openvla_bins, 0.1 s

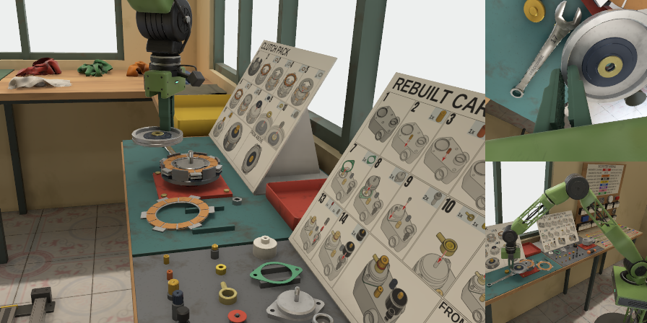R -168 -66 989, -4 94 33, -25 32 -92, 7. Base. Camera 1154, 4 -94 -33

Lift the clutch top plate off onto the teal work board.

121 132 136 128 128 128 0 128 128 128
